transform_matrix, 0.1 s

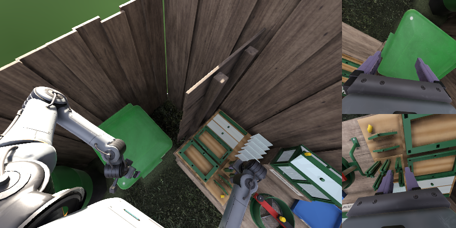R 394 -299 176, 0 0 -100, 32 95 0, 34. L 110 230 235, 0 0 -100, 0 100 0, 94. Base. Camera 211 28 1019, 35 19 -92, 48 -88 0
right matrix: -0.948 0.317 -0.003 0.394 0.317 0.948 0.002 -0.299 0.003 0.001 -1.000 0.176; gripper: 0.034
left matrix: -1.000 -0.001 0.000 0.110 -0.001 1.000 0.000 0.230 0.000 0.000 -1.000 0.235; gripper: 0.094
base: 0.000 0.000 0.000

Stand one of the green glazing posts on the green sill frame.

right matrix: -0.948 0.317 -0.003 0.394 0.317 0.948 0.002 -0.299 0.003 0.001 -1.000 0.162
